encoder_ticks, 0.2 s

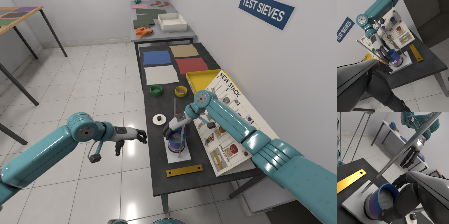R joints 48 11 -46 64 71 -78 -70, 478 -40 887, 1 0 -100, -18 98 0, 74, tips 15 2 124, 21 91 125, 4 91 125. L joints 26 42 -40 113 56 -64 -16, 404 149 917, 0 0 -100, -51 86 0, 96, tips 15 12 123, 21 -106 124, 4 -106 125. Torso joints 393. Base. Head 0 48. Camera 120 0 1448, 67 0 -74, 0 -100 0
2596,2176,1527,2781,2855,1156,1252,74,15,2,124,21,91,125,4,91,125,2346,2529,1595,3339,2688,1318,1871,96,15,12,123,21,-106,124,4,-106,125,393,0,0,2048,2048,2595

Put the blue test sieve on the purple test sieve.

2595,2176,1527,2780,2856,1157,1251,80,15,-1,124,21,94,125,4,95,125,2346,2529,1595,3339,2688,1318,1871,96,15,12,123,21,-105,125,4,-106,125,393,0,0,2048,2048,2595
